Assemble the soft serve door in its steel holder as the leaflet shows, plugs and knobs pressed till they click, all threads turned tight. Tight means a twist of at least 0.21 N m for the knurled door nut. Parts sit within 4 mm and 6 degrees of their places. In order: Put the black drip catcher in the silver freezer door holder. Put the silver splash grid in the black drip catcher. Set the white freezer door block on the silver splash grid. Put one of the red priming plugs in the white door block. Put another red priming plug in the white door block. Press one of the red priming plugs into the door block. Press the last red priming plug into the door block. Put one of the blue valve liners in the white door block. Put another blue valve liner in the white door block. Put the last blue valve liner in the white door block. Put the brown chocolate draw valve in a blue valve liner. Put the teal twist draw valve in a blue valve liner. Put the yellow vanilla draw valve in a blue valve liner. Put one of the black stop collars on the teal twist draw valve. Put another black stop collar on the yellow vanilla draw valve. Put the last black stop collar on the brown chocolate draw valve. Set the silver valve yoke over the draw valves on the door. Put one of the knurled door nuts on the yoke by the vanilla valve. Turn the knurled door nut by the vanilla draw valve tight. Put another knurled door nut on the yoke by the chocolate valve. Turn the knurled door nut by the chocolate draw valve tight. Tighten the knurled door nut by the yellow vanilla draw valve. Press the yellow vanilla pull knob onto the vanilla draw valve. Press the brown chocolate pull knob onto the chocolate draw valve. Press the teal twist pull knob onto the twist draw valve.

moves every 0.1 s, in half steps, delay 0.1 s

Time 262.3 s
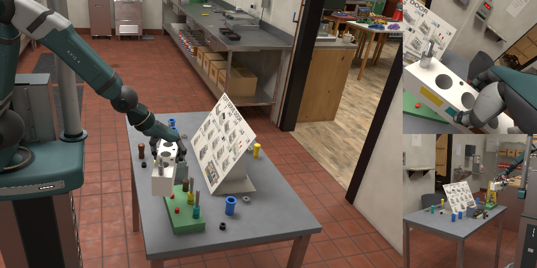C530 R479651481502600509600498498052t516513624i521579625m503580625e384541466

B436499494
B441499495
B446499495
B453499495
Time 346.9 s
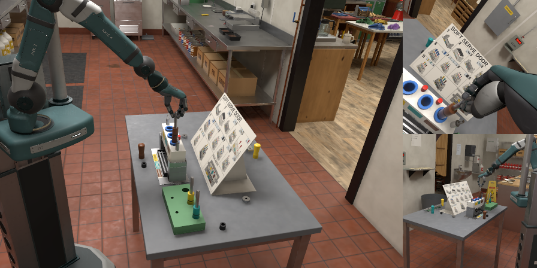C530 R483651554504600500596496529003t515537624i521555625m504554625e388544523

R500514500
R500514500
R500512500
R498512499
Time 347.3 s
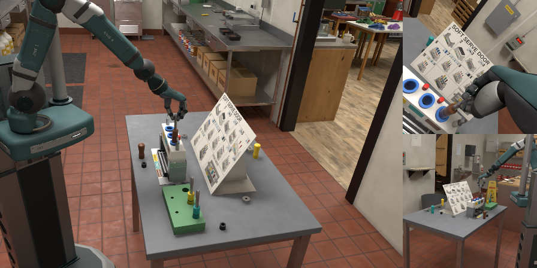C530 R482653554504600500596496529003t515537624i521555625m504554625e389545523

R498512499
R500512500t500510497m501497499
R500512500
R500514500
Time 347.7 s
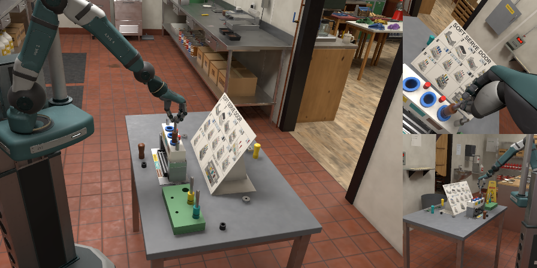C530 R482656554504600500596496529003t515537624i521555625m504554625e391545524

R500514500
R500512500
R500512500
R499512497
